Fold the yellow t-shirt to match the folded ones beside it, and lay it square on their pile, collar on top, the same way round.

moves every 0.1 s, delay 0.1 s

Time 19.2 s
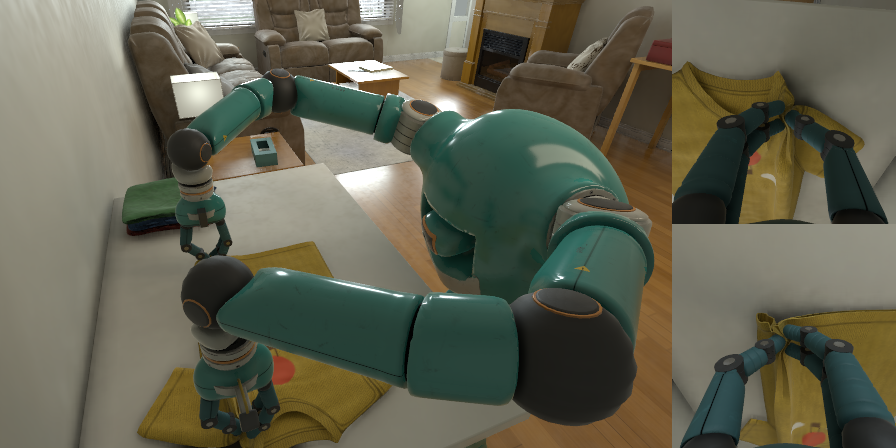C534 R435624409497600499592503538000t500493645i512507646m488507646e467561478 L471624322497600499408497462000t500509646i512493647m488494647e543558298

R499484500500500502500 L500483500499500501500
R499484500499500502500 L500484500499500502500
R500483500499500502500 L500483500499500502500m500517491
R500483500e503490501 L500483499
R500485500500500501500i500483492e503490500 L500485499500500502500
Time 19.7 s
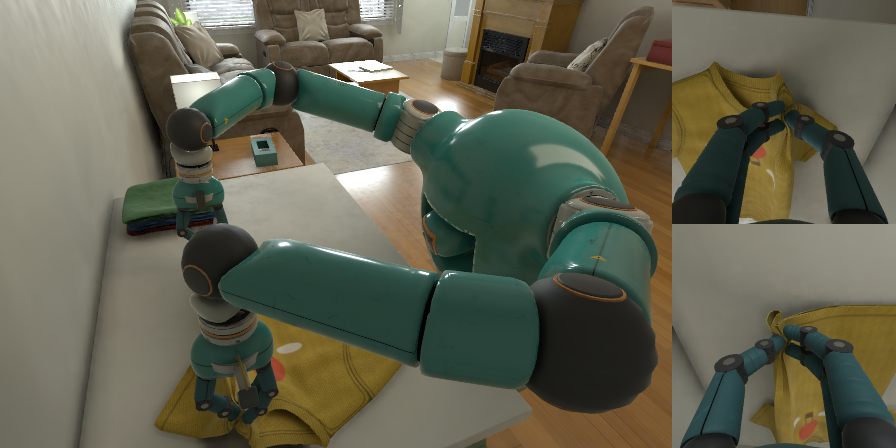C534 R435614409494600497592507538000t500493645i512507646m488507646e468557479 L471614322494600497408494462000t500509646i512493647m488495647e544555298

R499486500499500502500 L499486499
R500487501 L499487500499500501500
R500488501 L500488501499500501500e502492502
R499490500500500501500 L500490500e502492502
R500492499 L500492499500500501500
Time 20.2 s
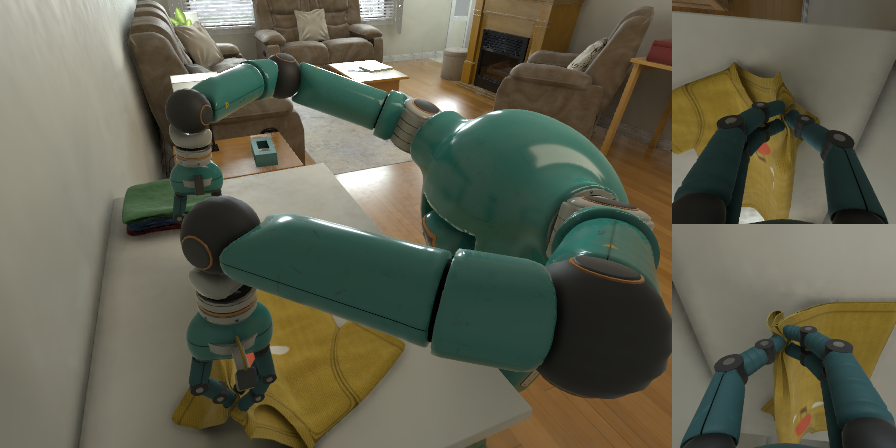C534 R435607410492600496592509538000t500493645i512507646m488507646e469553480 L471607322491600497408491462000t500509646i512493647m488495646e546551299

R500496500 L500496500
hold
hold
R500500500
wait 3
R499496500499500501500 L499497499499499501500
R498493499499500502500 L499493499499499502500
